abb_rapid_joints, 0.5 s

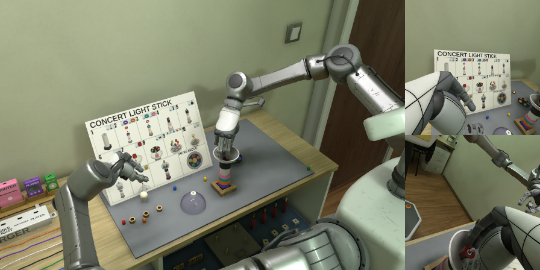R joints 102 40 -115 75 -13 60 79, 606 -2 180, -3 6 -100, -49 87 7, 24, tips 15 29 134, 26 68 135, 7 72 135, -12 47 60. L joints 36 81 -32 91 -55 50 -172, 608 322 246, -11 -69 -71, -99 16 0, 13, tips 15 -30 134, 16 -71 135, 7 -47 80, -11 -43 71. Torso joints 646. Base. Camera -137 686 986, 64 -50 -59, -60 -80 3
T_ROB_R: MoveAbsJ [102.3,40.5,-114.8,75.5,-13.4,60.4,79.5], vmax, fine, tool0;
T_ROB_R: g_MoveTo 24.4;
T_ROB_R: Set_thumb [15.1,29.4,133.7];
T_ROB_R: Set_index [25.6,68.4,134.9];
T_ROB_R: Set_middle [7.0,71.7,135.4];
T_ROB_R: Set_ring [-11.6,47.1,60.1];
T_ROB_L: MoveAbsJ [35.6,81.1,-31.7,91.2,-54.9,50.1,-172.0], vmax, fine, tool0;
T_ROB_L: g_MoveTo 13.1;
T_ROB_L: Set_thumb [15.2,-29.9,133.8];
T_ROB_L: Set_index [16.3,-71.5,135.2];
T_ROB_L: Set_middle [6.8,-46.9,79.9];
T_ROB_L: Set_ring [-10.7,-43.3,71.5];
Set_torso [646.0];
Set_base [0.0,0.0,0.0];

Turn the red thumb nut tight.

T_ROB_R: MoveAbsJ [102.5,18.1,-117.4,42.5,-26.9,107.7,29.0], vmax, fine, tool0;
T_ROB_R: g_MoveTo 26.6;
T_ROB_R: Set_thumb [15.2,28.9,133.9];
T_ROB_R: Set_index [25.6,70.8,134.9];
T_ROB_R: Set_middle [7.0,73.0,135.6];
T_ROB_R: Set_ring [-11.1,44.5,65.8];
T_ROB_L: MoveAbsJ [35.5,81.2,-31.6,91.4,-54.9,50.0,-171.9], vmax, fine, tool0;
T_ROB_L: g_MoveTo 12.6;
T_ROB_L: Set_thumb [15.1,-29.5,133.8];
T_ROB_L: Set_index [16.3,-70.8,135.1];
T_ROB_L: Set_middle [6.6,-47.1,79.9];
T_ROB_L: Set_ring [-10.6,-43.3,71.1];
